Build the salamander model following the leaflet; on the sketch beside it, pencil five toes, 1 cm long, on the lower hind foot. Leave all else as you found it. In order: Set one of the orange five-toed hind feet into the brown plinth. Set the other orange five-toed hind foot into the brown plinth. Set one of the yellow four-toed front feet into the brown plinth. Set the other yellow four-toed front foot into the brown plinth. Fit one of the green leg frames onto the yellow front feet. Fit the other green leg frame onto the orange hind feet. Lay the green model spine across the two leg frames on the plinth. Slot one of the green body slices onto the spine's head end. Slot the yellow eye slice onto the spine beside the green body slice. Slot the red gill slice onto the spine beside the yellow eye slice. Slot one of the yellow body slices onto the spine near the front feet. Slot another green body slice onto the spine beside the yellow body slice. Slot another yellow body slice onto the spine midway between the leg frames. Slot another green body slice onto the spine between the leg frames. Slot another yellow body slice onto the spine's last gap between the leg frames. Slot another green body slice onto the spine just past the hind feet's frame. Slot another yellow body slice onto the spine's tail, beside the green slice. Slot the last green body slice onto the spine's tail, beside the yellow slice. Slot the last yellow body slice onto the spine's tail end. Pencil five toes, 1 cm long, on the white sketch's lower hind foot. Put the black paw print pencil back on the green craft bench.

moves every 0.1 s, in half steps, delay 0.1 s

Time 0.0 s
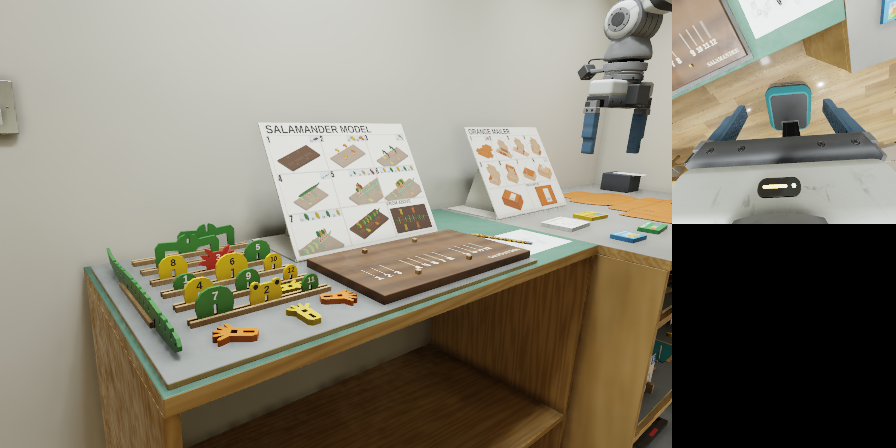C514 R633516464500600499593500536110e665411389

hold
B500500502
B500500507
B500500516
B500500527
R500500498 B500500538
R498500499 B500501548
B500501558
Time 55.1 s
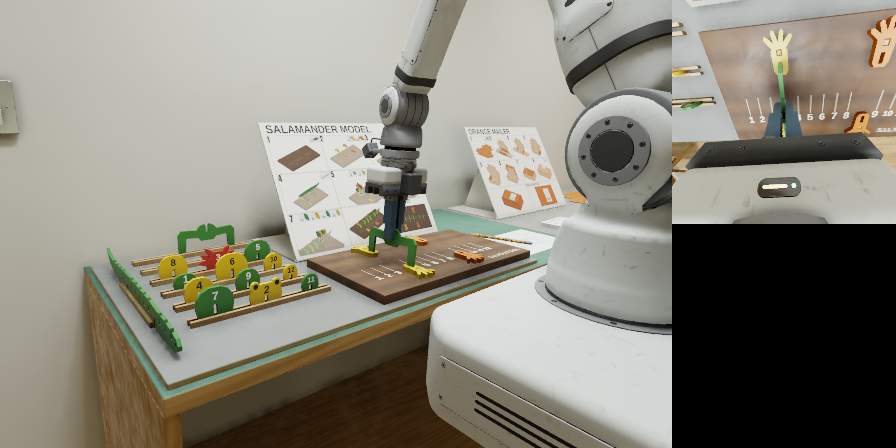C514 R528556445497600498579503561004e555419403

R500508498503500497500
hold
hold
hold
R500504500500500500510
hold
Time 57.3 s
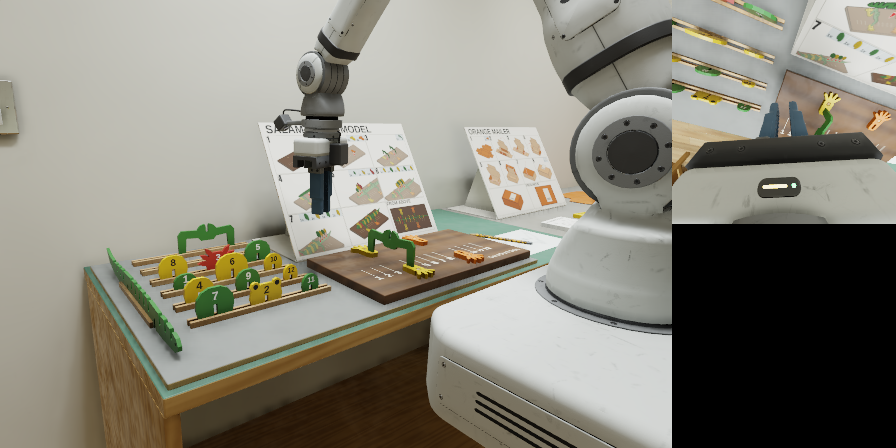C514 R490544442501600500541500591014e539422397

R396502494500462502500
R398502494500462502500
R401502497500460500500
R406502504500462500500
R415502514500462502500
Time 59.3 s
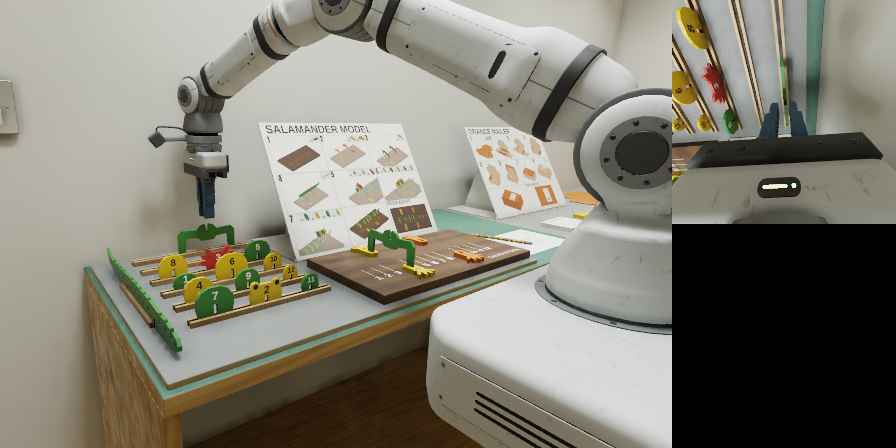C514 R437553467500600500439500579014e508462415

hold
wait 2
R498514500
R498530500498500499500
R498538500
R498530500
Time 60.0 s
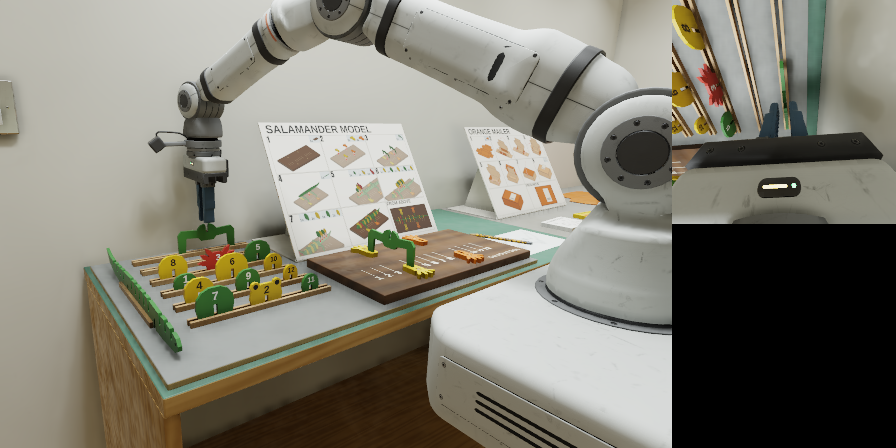C514 R437557467501600499439501579014e507466416

R500520500
R500512500
R500506500
hold
R502500500500500500486
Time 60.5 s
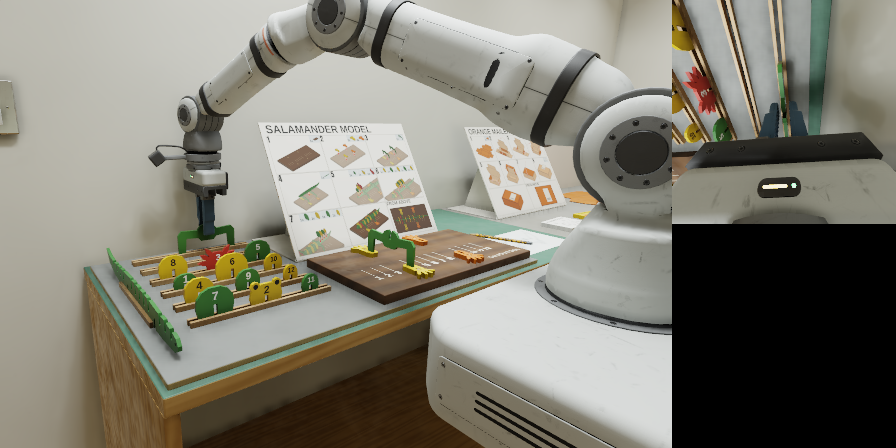C514 R436562467501600499439501579014e506467417

hold
hold
hold
hold
hold
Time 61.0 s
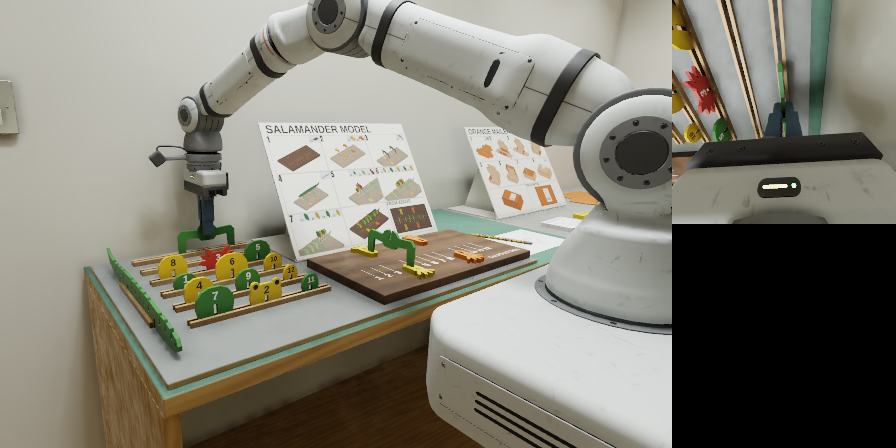C514 R437562467501600499439501579004e506467417

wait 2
R500480498
R500458498
R500428500
R503410497
R516402480500506500500
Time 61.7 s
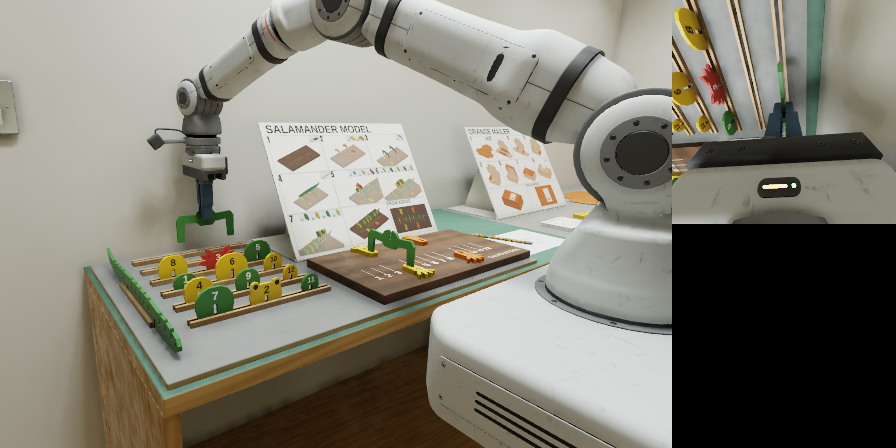C514 R436549467501600499439501579004e508461415

R533412457500512500500
R551442432500518500500
R565474418498524500500
R580494421498530500500
R592498437498534500500
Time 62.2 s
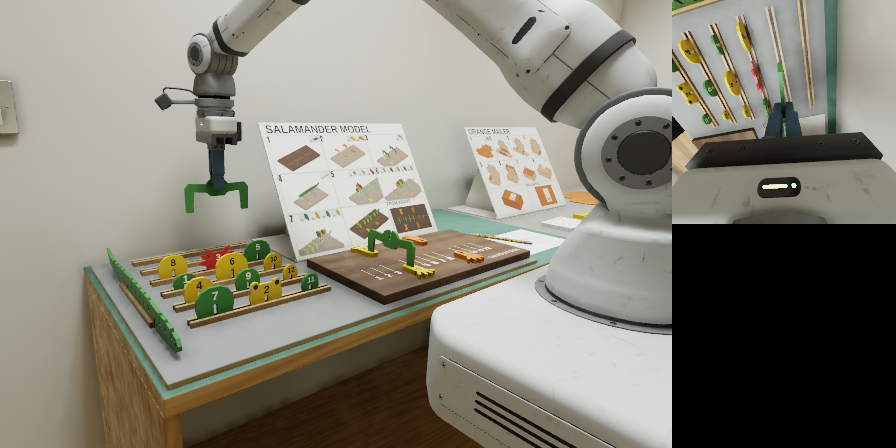C514 R450536451499600499455500589004e521437403

R602500463496536501500
R606500489496538501500
R608500511496540501500
R606500520498540500500
R607500524498540500500
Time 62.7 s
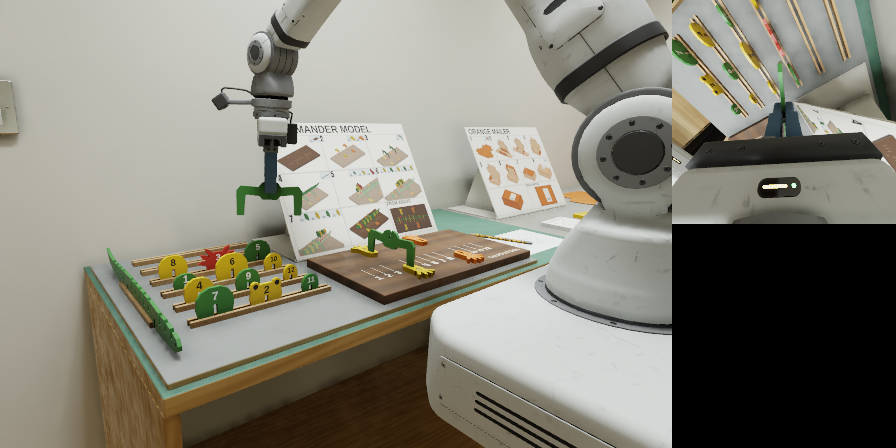C514 R478536449497600497488502599004e537424399

R607500524498540500500
R607500524496540499500
R607500524496540499500
R607500524496540499500
R607498524498540500500
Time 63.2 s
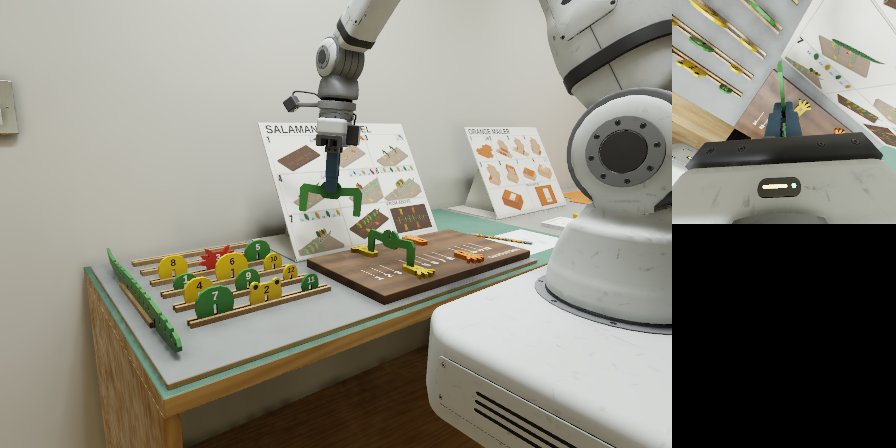C514 R505536455495600495524506597004e552419400

R607498524498538500500
R607500524496538499500
R607500524496540499500
R607500524496540499500
R607498524496540499500
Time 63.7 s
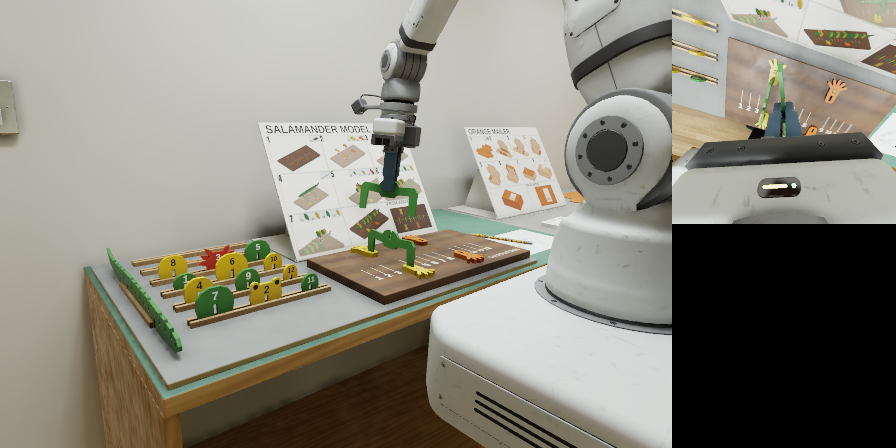C514 R533536462493600494557509582004e564416400

R605502524496538499500
R598518523498536499500
R585538519498532499500
R556558511498520499500
R527566508498510499500
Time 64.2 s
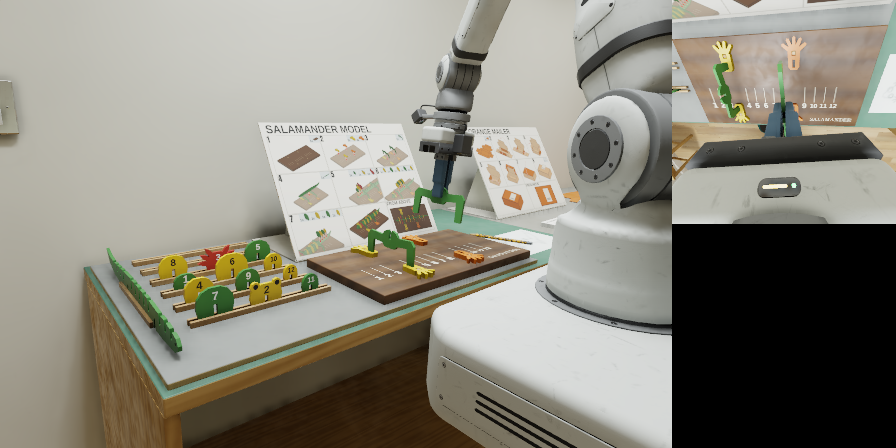C514 R556543467491599493578511562004e572418406

R507556504
R500540502
R500524498
R500514498
hold
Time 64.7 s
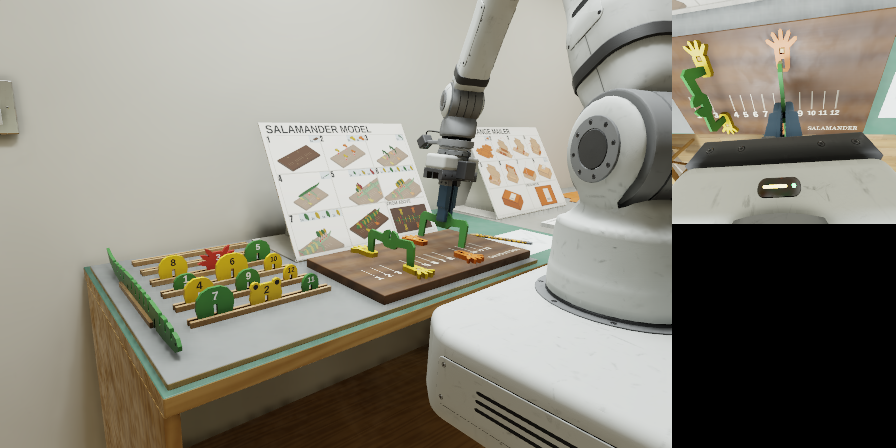C514 R557553467492599493579511561004e572422413

hold
hold
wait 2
R500506502
R500510502
R500512502
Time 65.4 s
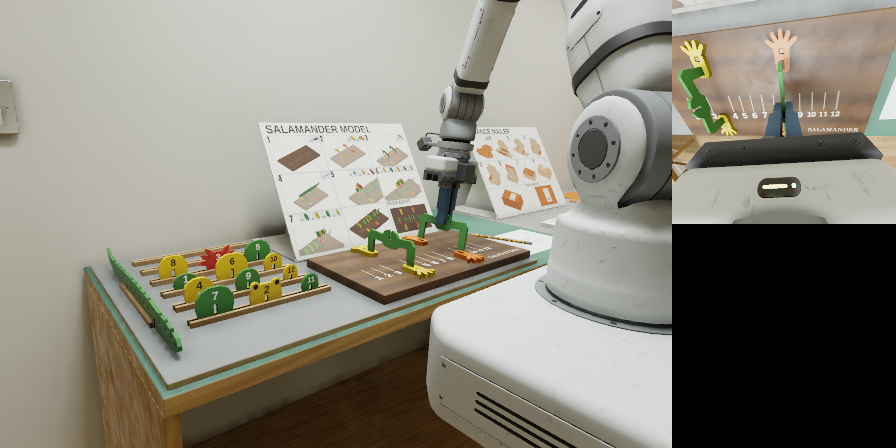C514 R557554468491599493579511561004e572422415

R502506501502500500500
R502504501
R504504501
R502504501501500498500
R500502500503500495500
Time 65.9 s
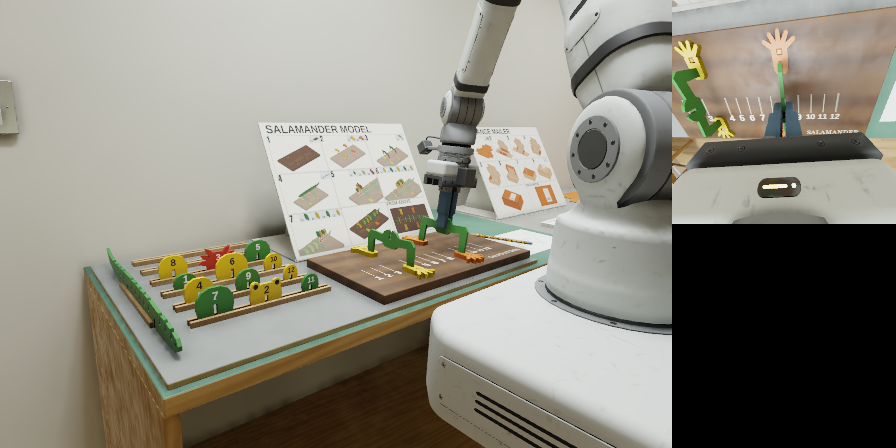C514 R557555468492599494579510561004e571423415

R498502500504500493500
R498504499506500492500
R496504499506500492500
R495504497507500494500
R498506499505500495500
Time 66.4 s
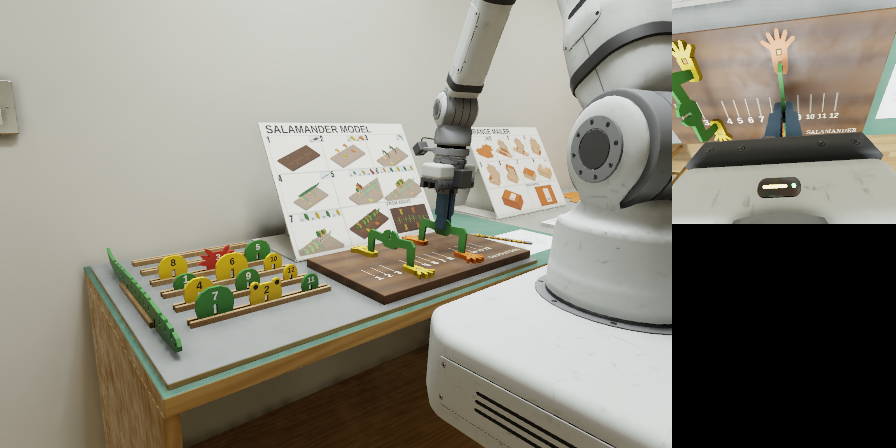C514 R557556467498600499579502561004e569422414

R498508499
hold
hold
R500504500500500500510
hold
hold
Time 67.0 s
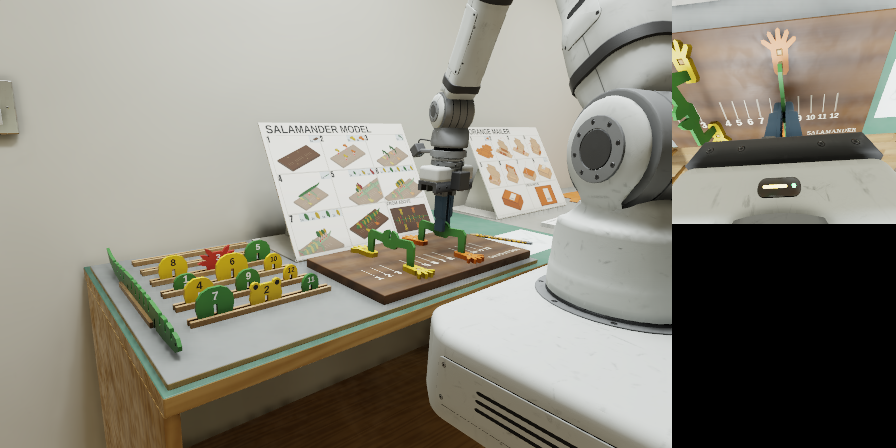C514 R556557467500600500579500561004e568422414

R500502500
hold
hold
hold
R500478500
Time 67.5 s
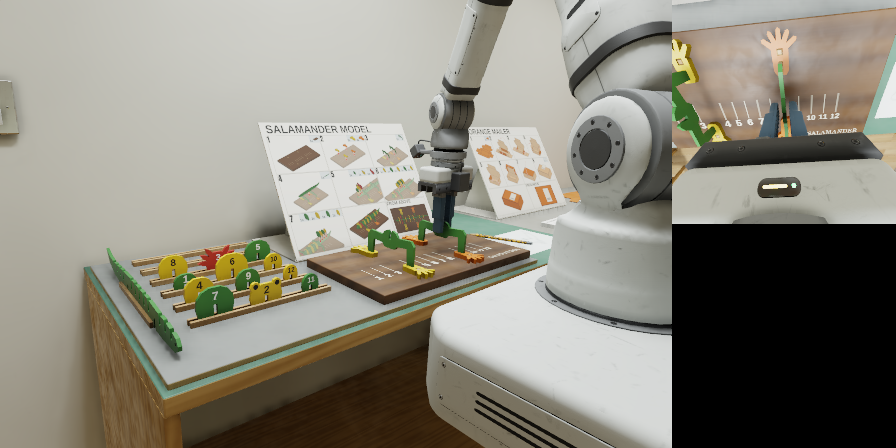C514 R556557467500600500579500561014e568422414

R498456499
R481434488
R459430477
R431454463
R411484454
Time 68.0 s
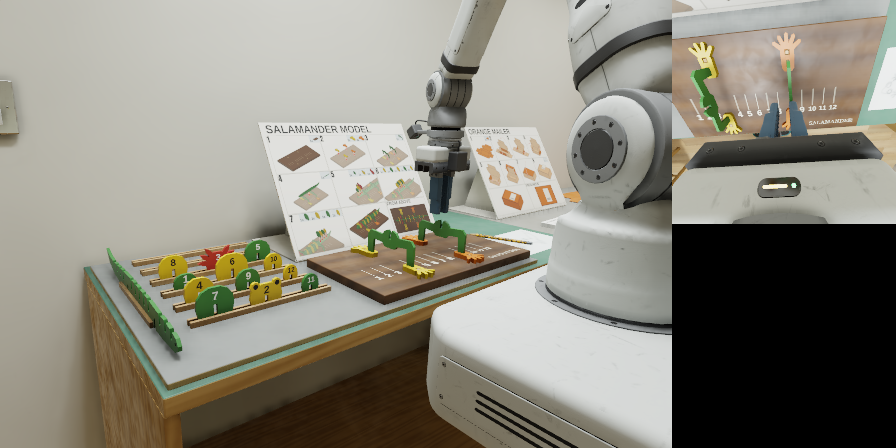C514 R551544464500600500579500561014e567416402

R397502449
R395504447
R396504445
R397504447
R397504447
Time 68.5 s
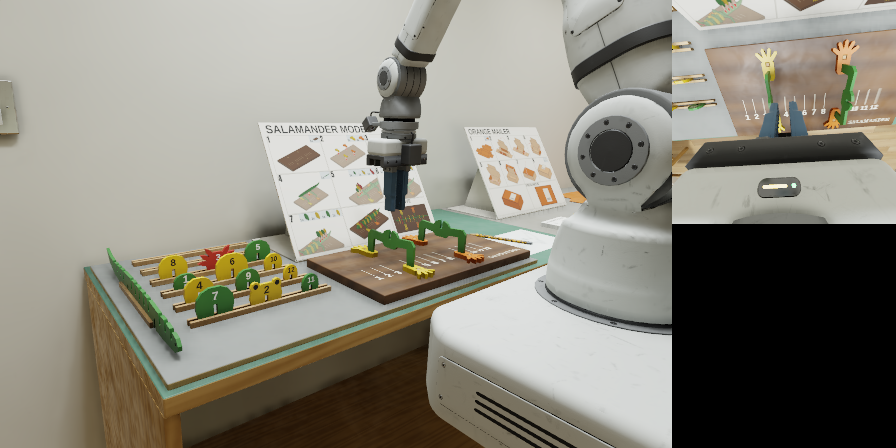C514 R525544450501600500579499561014e557416397

R397504447
R395502447
R395502447499500502500
R395504447
R397504447
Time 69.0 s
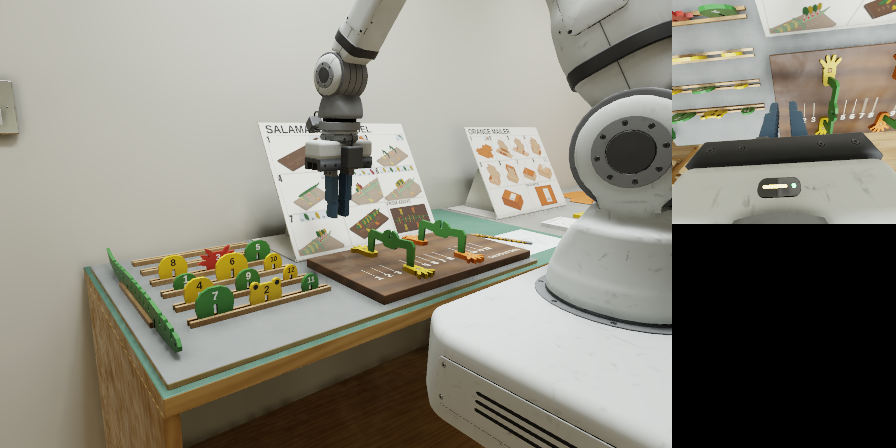C514 R498545436501600500579499561014e544418393

R395504447
R395504447
R397504447
R397504447
R397502447
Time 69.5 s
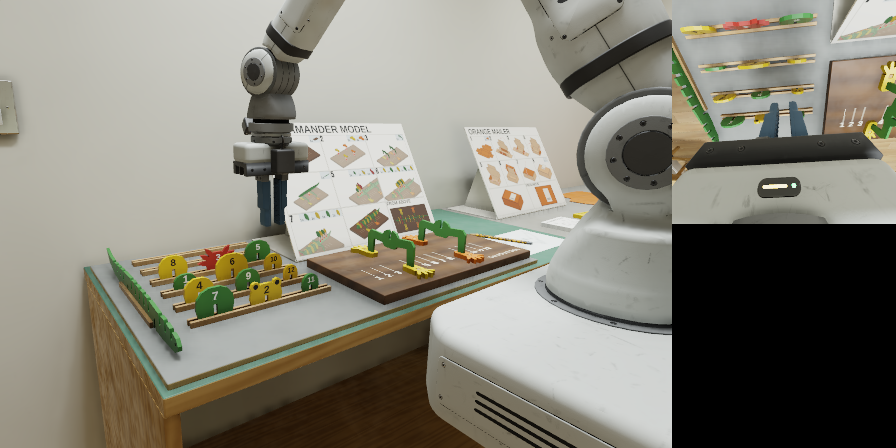C514 R471545422501600500579499561014e530424388

R395502447
R397502447
R397504447
R399510448
R406520451
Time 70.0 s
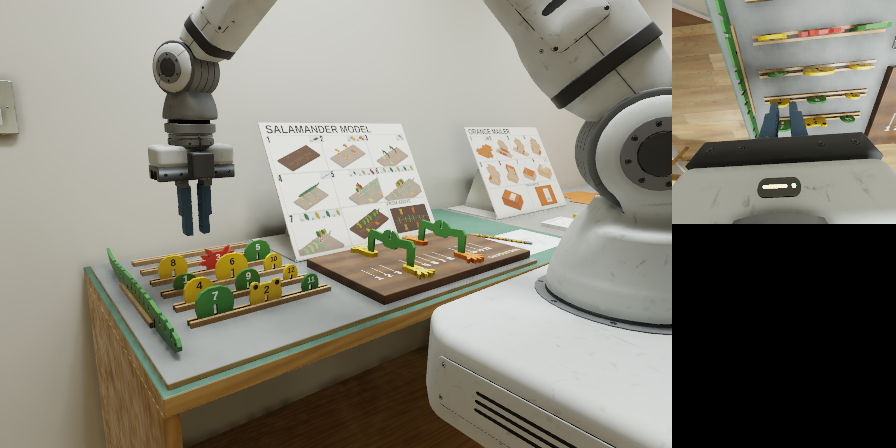C514 R444546408501600500579499561014e514434383

R429538464
R456554478
R479550491
R493536496
R500522498
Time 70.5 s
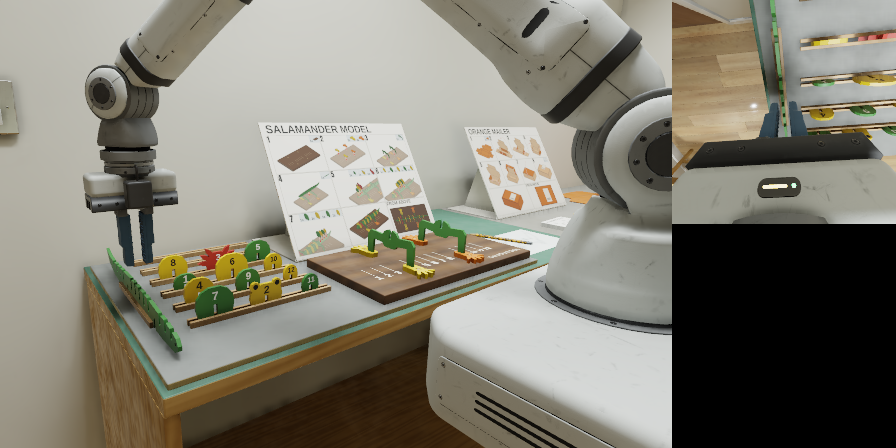C514 R431557401501600500579499561014e504444382

R502514500
hold
R500502502
hold
R500500500
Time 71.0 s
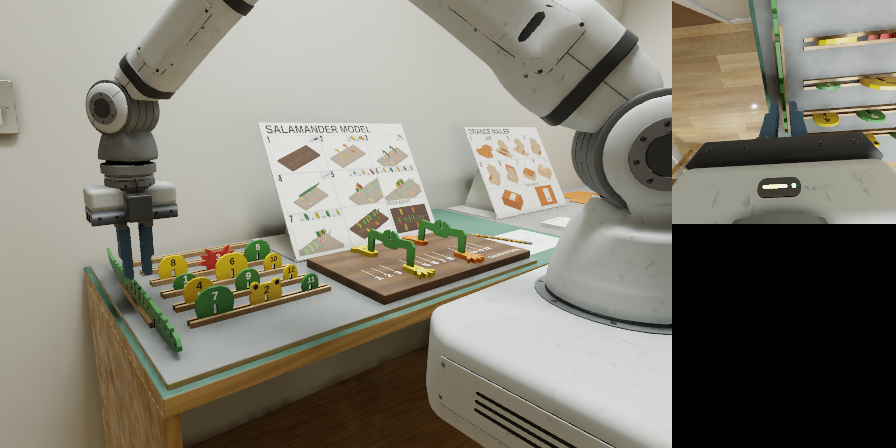C514 R431560401500600500579500561014e504445382

hold
hold
R498516499
R498534499
R498540499
R500532500
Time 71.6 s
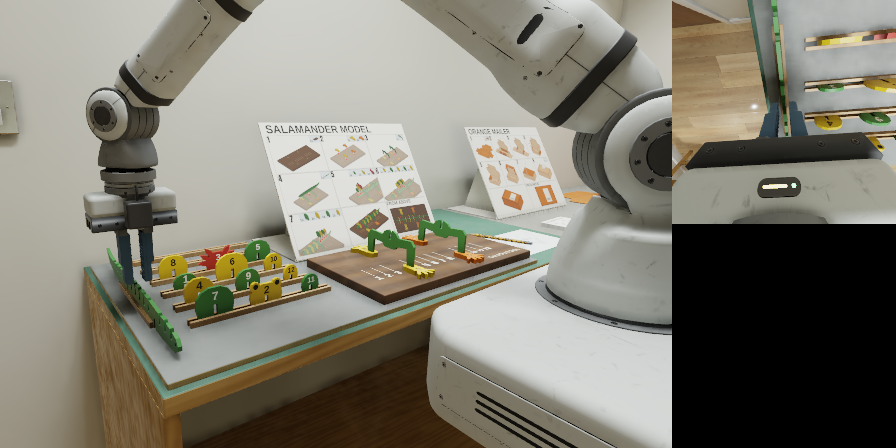C514 R431564400500600500579500561014e501448383

R500522500
R500514500
R500508500
hold
hold
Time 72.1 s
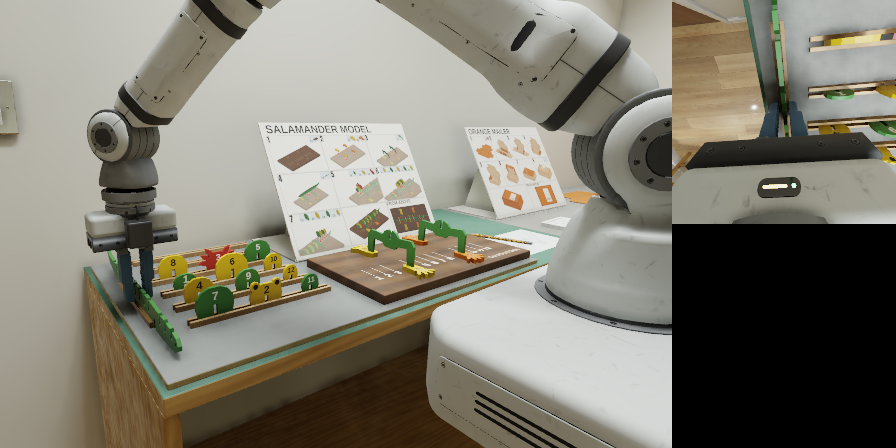C514 R431569400500600500579500561014e500450383

R500498500500500500486
hold
hold
hold
hold
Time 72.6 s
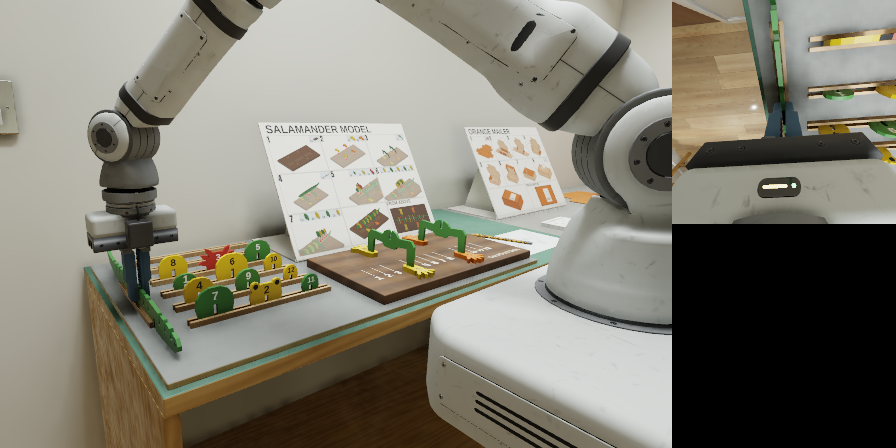C514 R431569401500600500579500561004e500450383

hold
R500482500
R500460500
R502430500
R506410499500502500500
R523404503500508500500
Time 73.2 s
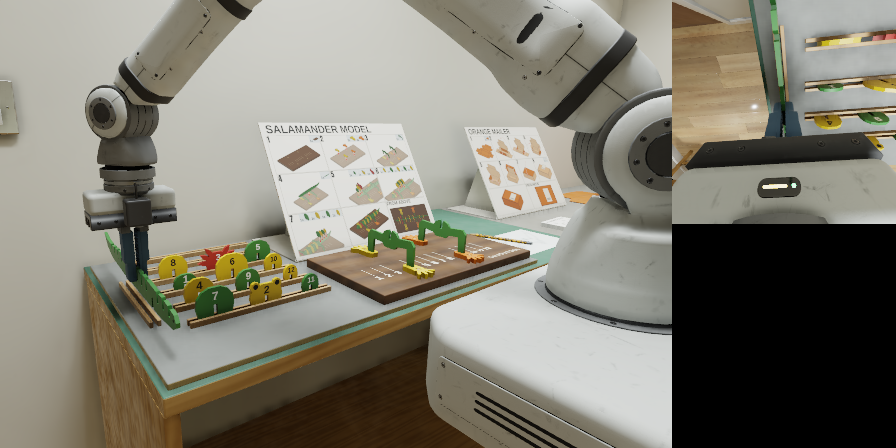C514 R431556400500600500580500561004e505443382

R547412507500514500500
R578442514500524498500
R601472517500532498500
R611494518500536498500
R614498520500536500500
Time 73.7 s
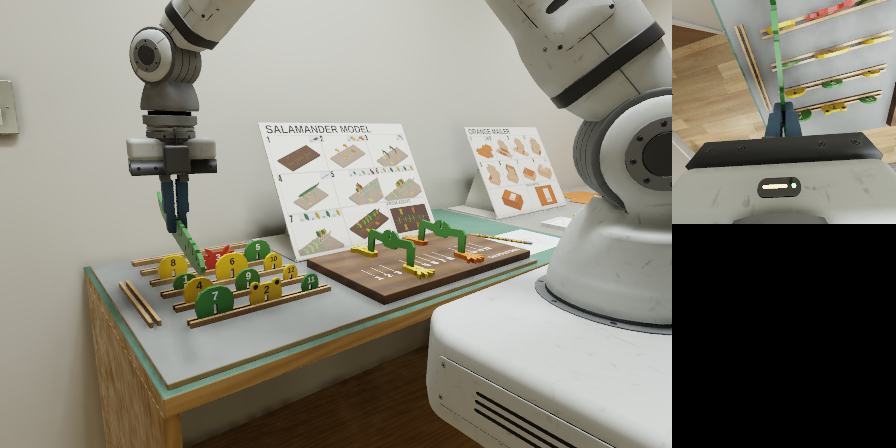C514 R451543404500600500591500541004e522427381

R614500520500538500500
R614500520500538500500
R612500520500536498500
R612498520500536498500
R609498527500538498500
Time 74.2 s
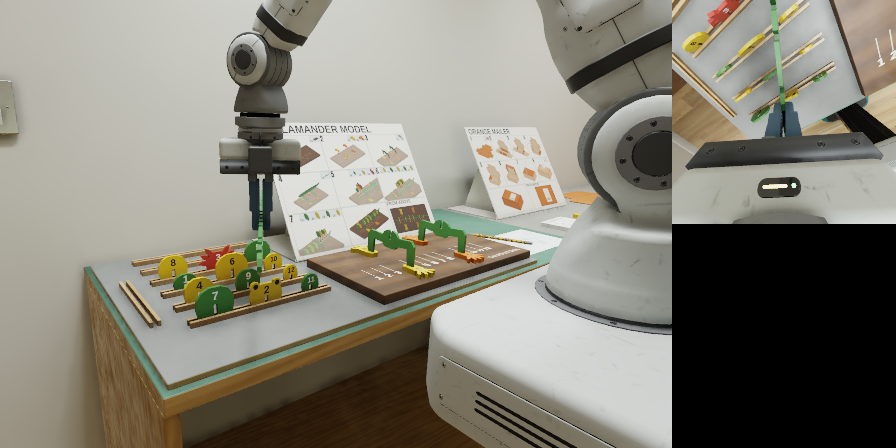C514 R480543410500600500600500509004e540417382

R609500533500538500500
R603500543500538500500
R599500550501538498500
R592500558501538498500
R587500563500538498500
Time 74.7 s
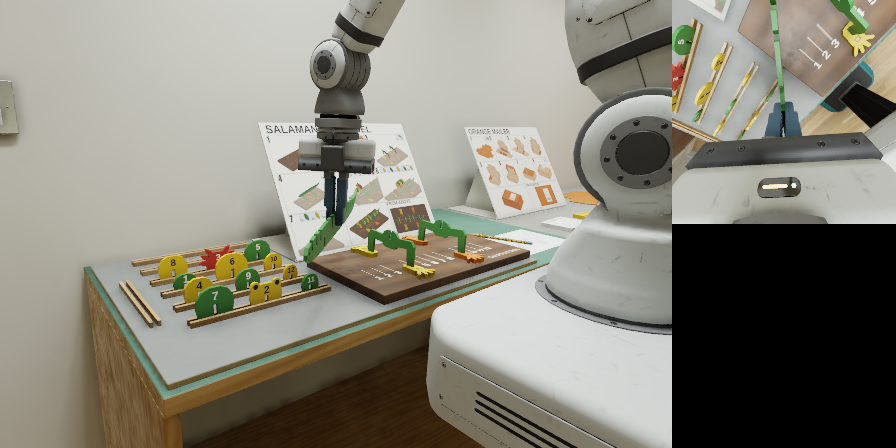C514 R507543422500600500597500474004e554413383

R583498570500540500500
R580498575501540498500
R579498578501538498500
R579500580501538498500
R579500580502538500500
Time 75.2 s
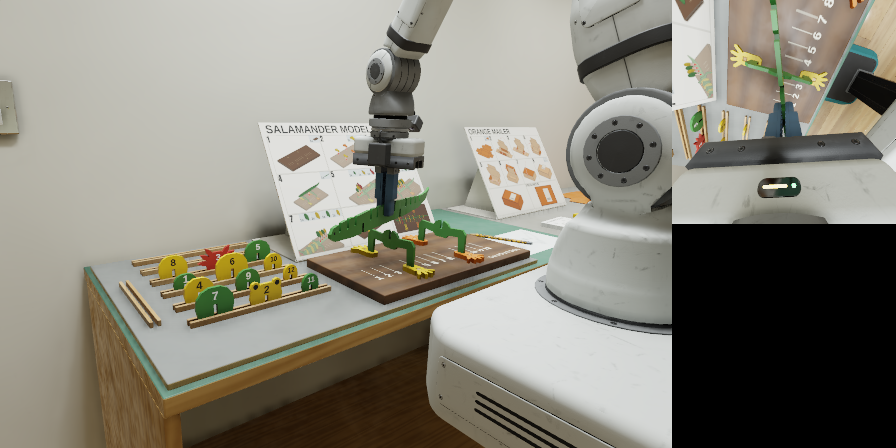C514 R528543441500600500581500442004e561413390

R577500578502538500500
R568500568500534498500
R555502557500528498500
R536508539502518500500
R520516522502510500500
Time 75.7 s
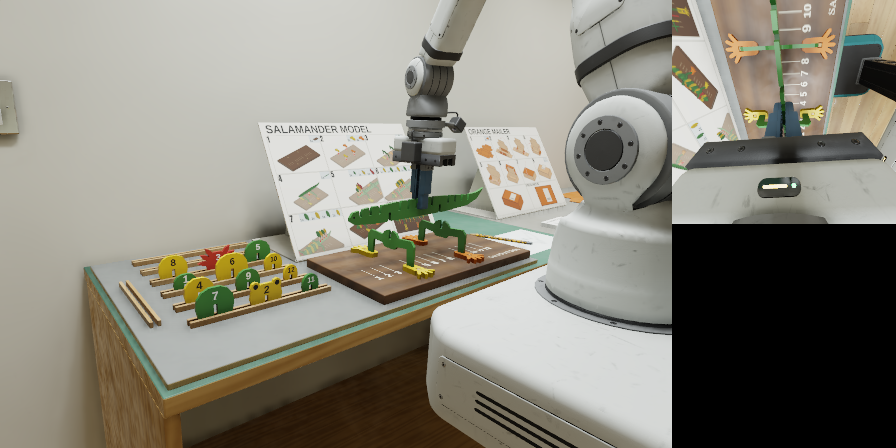C514 R543544457499600500562500422004e566415399

R508518508
R503512503
R500506500
hold
hold
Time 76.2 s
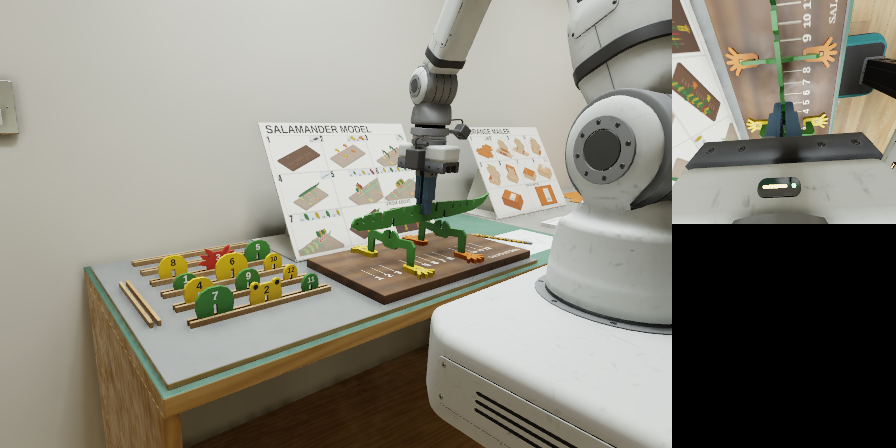C514 R544546458500600500561500421004e565416401

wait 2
R500506502
R501514504
R500520502
R500520500
R500520500
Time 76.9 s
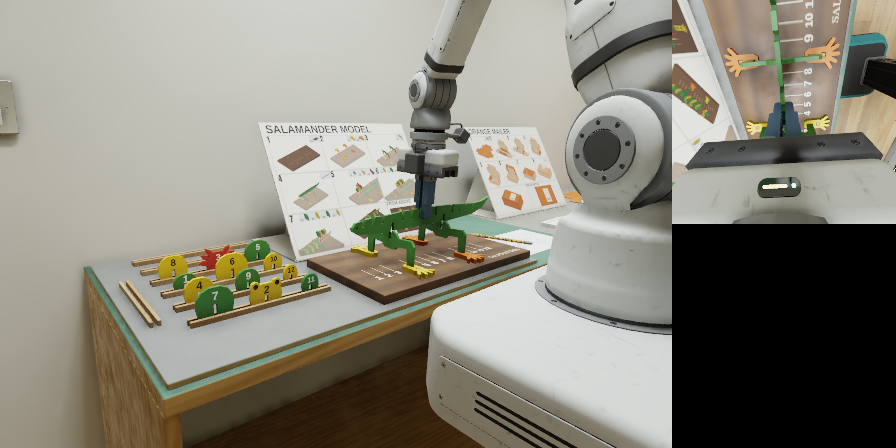C514 R544549458500600500561500421004e565417404

R500518500
R500518500
R500518500
R500516500
R500512500
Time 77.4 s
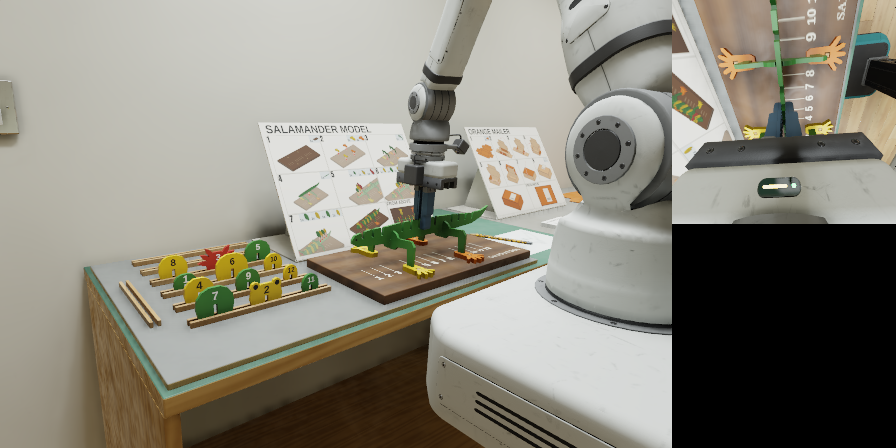C514 R544555458500600500561500421004e563420408

R500510500
R500508500
hold
R500502500
hold
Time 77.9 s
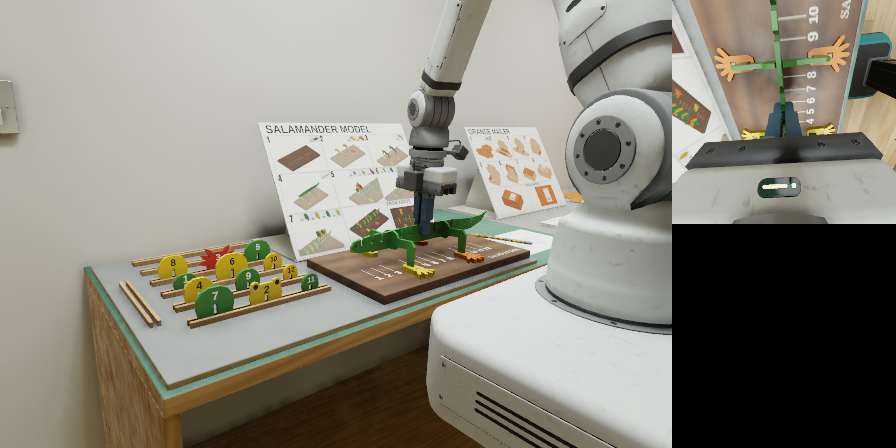C514 R544556458500600500561500421004e563420409

hold
R500502500498500499510
hold
R500502500500500500500
hold
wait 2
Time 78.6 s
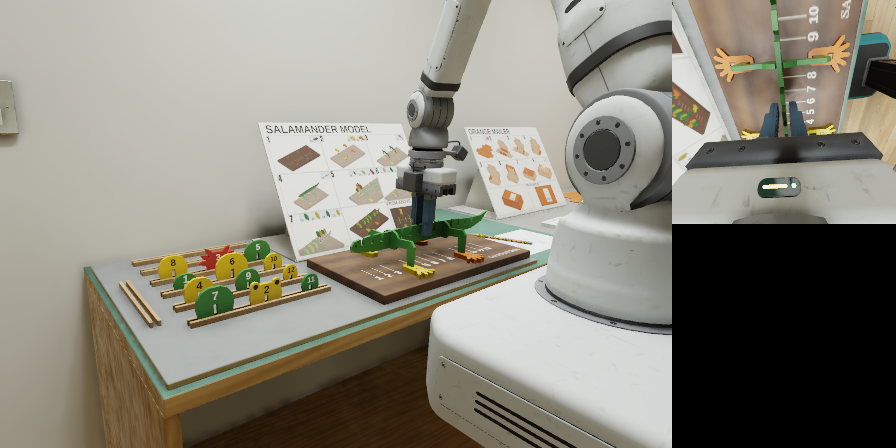C514 R544557458500600500561500421014e563420409

R500500500
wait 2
R500480500
R498460499
R484438492
R463432484
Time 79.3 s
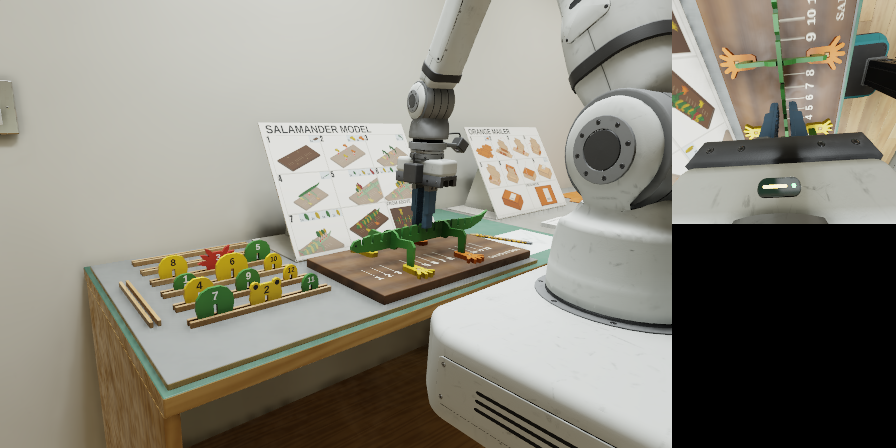C514 R543549458500600500561500421014e564417404

R434454473
R411484464
R400502461
R398504461
R397504459
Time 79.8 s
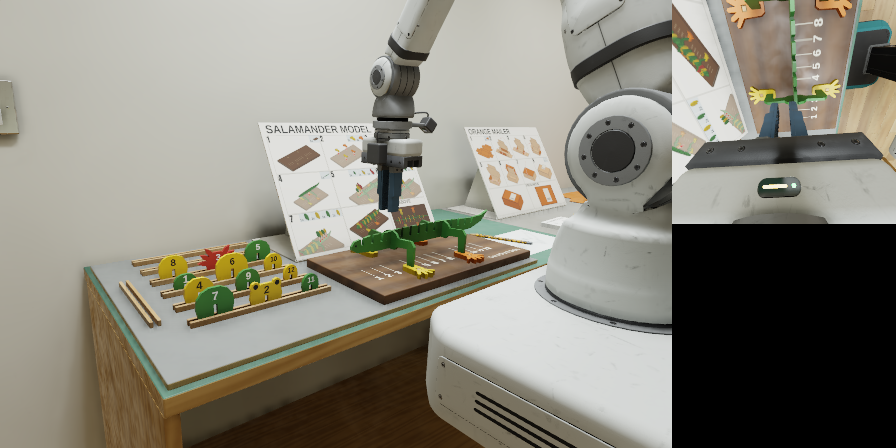C514 R521544449501600500561500421014e556416396

R397504459
R397504459
R397504459
R397504459
R398504461
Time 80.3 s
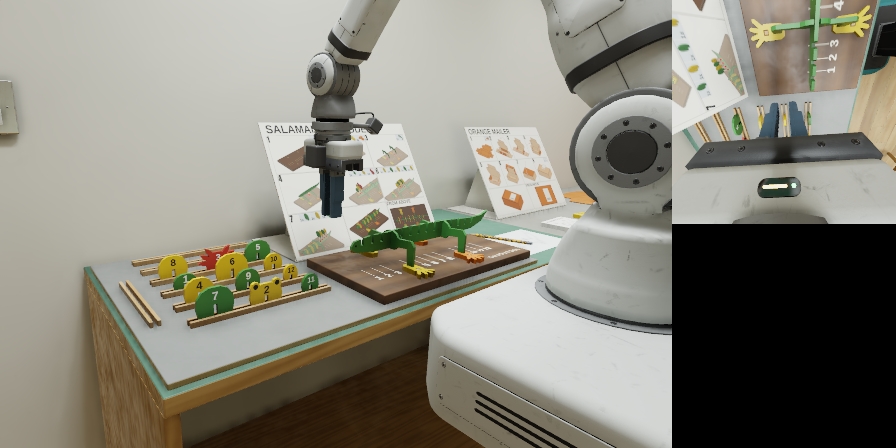C514 R495545437501600500561499421014e544419394

R398504461
R397504459499500502500
R397504459
R399504459
R399504459
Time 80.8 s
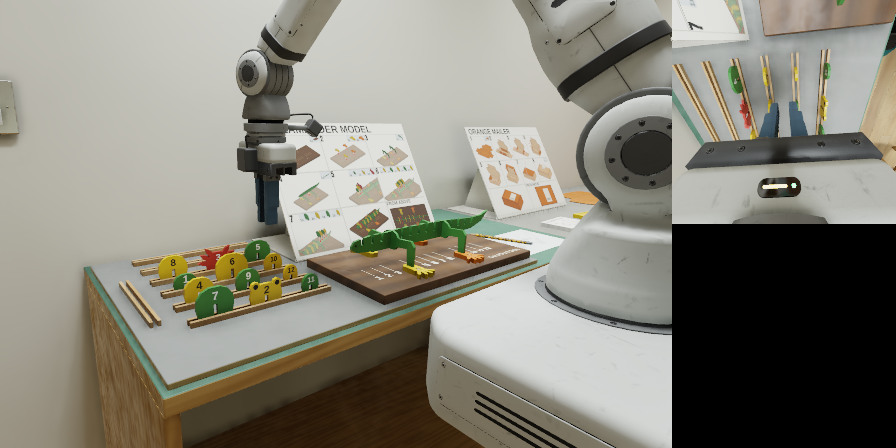C514 R469546427501600500561500421014e529425391

R400506461
R407518465
R421534470
R447550478
R472556488
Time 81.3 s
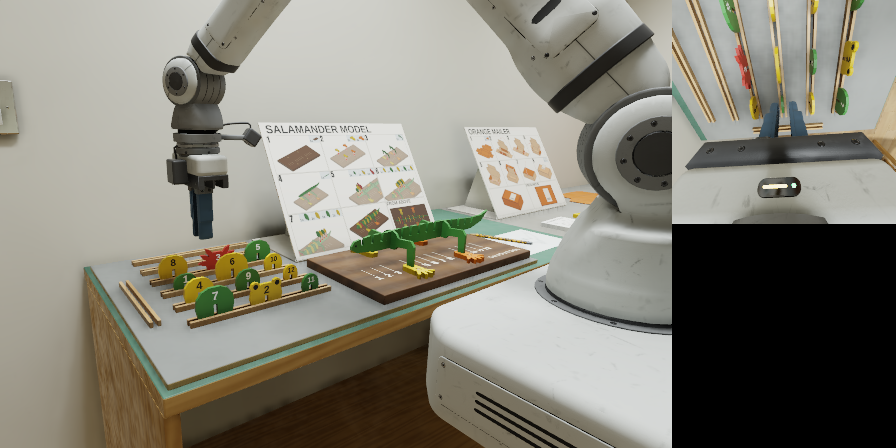C514 R447552418501600500561499421014e515436390

R491548496500500502500
R498534500
R500520500
R502512500
hold
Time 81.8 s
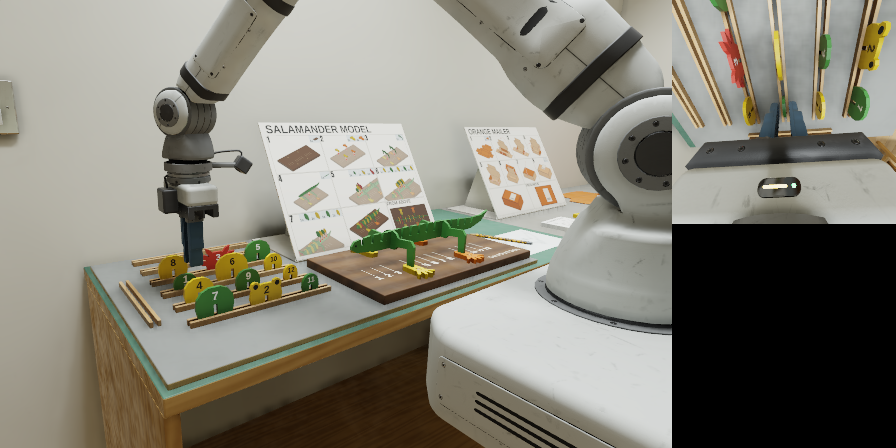C514 R446561417500600500561500421014e511440391

hold
hold
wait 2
R498514500
R496526501500500498500
R496530501
